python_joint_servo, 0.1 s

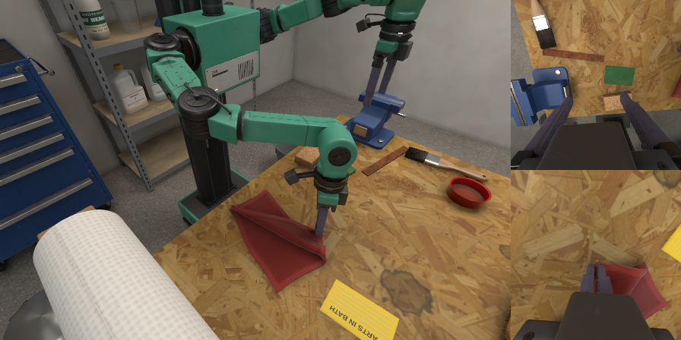R joints 76 22 -82 60 70 -87 7, 599 -179 14, 7 -10 -99, 51 -85 12, 5. L joints 114 26 -97 75 110 -99 49, 536 127 231, 0 0 -100, 0 -100 0, 80. Torso joints 653. Camera 743 -539 540, -52 52 -67, 72 69 -2
right.servo_j([1.328, 0.381, -1.424, 1.056, 1.226, -1.516, 0.128])
right.gripper.move(0.005)
left.servo_j([1.992, 0.459, -1.700, 1.316, 1.920, -1.725, 0.859])
left.gripper.move(0.080)
torso.move(0.653)

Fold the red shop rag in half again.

right.servo_j([1.325, 0.375, -1.426, 1.033, 1.226, -1.508, 0.113])
right.gripper.move(0.007)
left.servo_j([1.991, 0.455, -1.700, 1.310, 1.919, -1.725, 0.856])
